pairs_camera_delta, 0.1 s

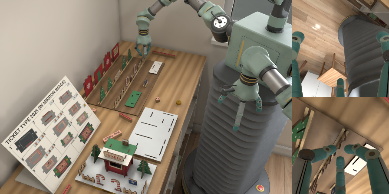R -13 -268 1761, 0 74 67, 94 22 -25, 20, tips 0 -18 146, 16 9 146, -16 9 146. L 344 55 1039, 0 74 67, -65 -51 56, 142, tips 0 82 147, 71 -41 147, -71 -41 147. Base. Camera 1053, 0 -74 -67

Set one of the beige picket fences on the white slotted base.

R: position x=+0 y=+14 z=+15 rotation rx=+0.0 ry=+0.0 rz=+0.0 grip=-7 thumb thumb_x=+0 thumb_y=+4 thumb_z=+0 index index_x=-4 index_y=-2 index_z=+0 middle middle_x=+4 middle_y=-2 middle_z=+0 | L: position x=+0 y=+0 z=+0 rotation rx=+0.0 ry=-0.1 rz=+0.0 | base forward=+0 left=+0 turn_left=+0.0
